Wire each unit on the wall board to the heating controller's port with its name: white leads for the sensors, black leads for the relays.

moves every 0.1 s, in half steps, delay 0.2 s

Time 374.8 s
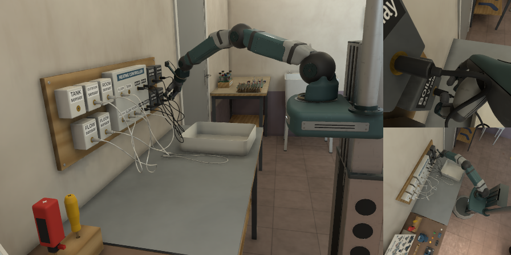C517 R461577652431571486528544585006t518532605i518563606m507543573e549502572

R606474498503506497500t499491503
R612474493505502493500t500496501
R614474486506494489500t500499500
R619476479508488485500
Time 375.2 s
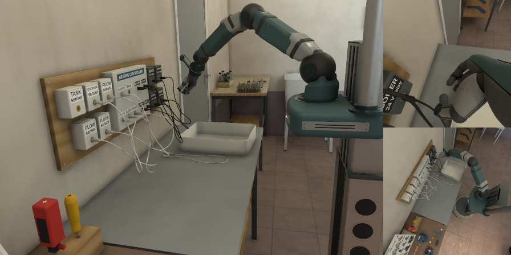C517 R483571652431572492534543584012t517528607i518566607m507543574e560484569

R617478472511484482500t500501500
R614484459512476478500
R606494444513470475500
R589510425513462472500
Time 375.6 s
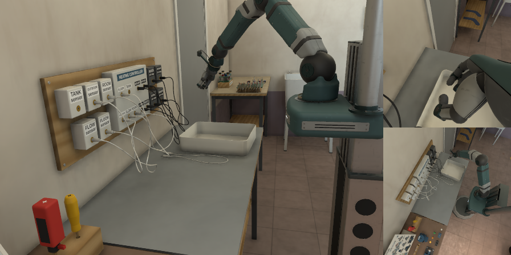C517 R508566646439579491530532590012t517527607i518566607m507543574e573469563

R572522410511456471500
R556532401510452469500
R545538395510448469500
R538546396510446472500
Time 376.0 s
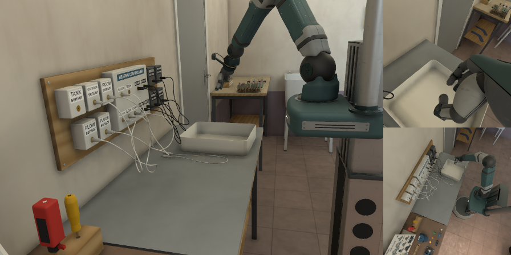C517 R529570626463592484503518598012t517528607i518566607m507543574e584458550

R530556399511446474500
R516570407511446476500
R504584418510448478500
R492594429509450481500
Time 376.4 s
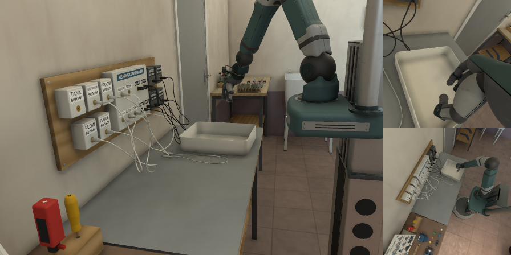C517 R537582604489598483467512594012t517528607i518566607m507543574e584456546

R485598438511452485500
R484594444512456486500
R485584451510460488500
R488564463508470490500
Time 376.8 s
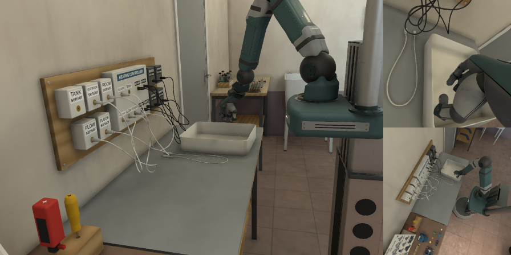C517 R536601592505599490440511579012t517528607i518566607m507543574e575461552

R491544473505480493500
R494522484503490497500
hold
R499500499500500500500
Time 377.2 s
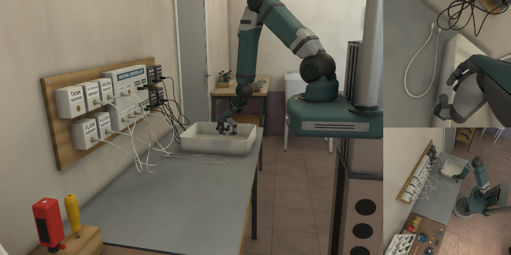C517 R535613586513599497426512566012t517528607i518566607m507543574e565471558

hold
R499504499499502501500
R496520493500506506500
R494542487498512513500t500499500i500501500
R488564481496520517500
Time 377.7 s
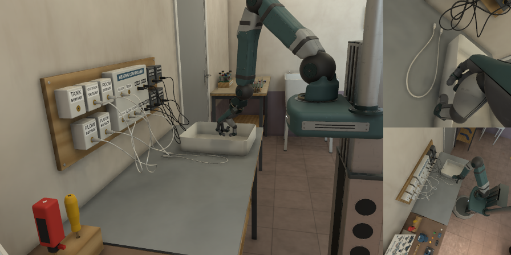C517 R534614585512599497426512566012t517528607i518566607m507543574e563472558

R485578478495522521500
R486580475495522524500t500499500
R488576475495522521500
R491562484495514515500
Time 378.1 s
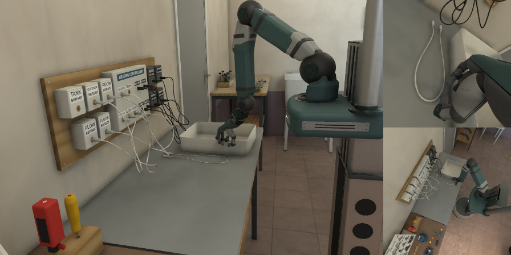C517 R531629581498600493435504576013t517527607i518567607m507543574e552490566

R493548490498508510500
R497536494
R501528499
R500514500
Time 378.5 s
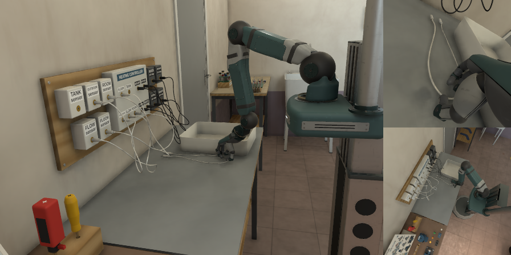C517 R529640578488599491442500582013t517527607i518567607m507543574e547501569

hold
R500504500t500505501i500496501
hold
Ri500495501
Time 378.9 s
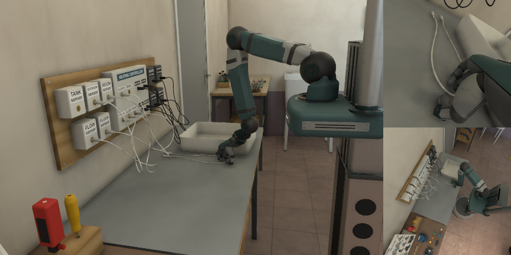C517 R529643577487599491443500582013t517527606i518566607m507543574e545505570

Rt500503500i500495500
Ri501495500
Rt500498500i501495500
Rt500496500i501495500
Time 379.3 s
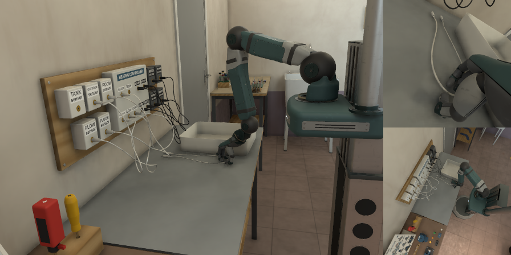C517 R529643577487599491443500582006t518531606i518561608m507543574e545505570

Ri500495501
Ri500496501
Ri500496500
Rt500500501i500499500
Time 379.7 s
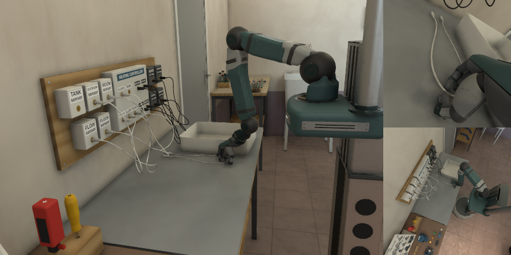C517 R529644578487599491443500582005t518529605i519555607m507543574e545505570

Rt500504500i501498499m500500498
Rt500507499i501496498m500500497
Rt500507498i501494497m500500497
Rt500506498i500494497m500500497
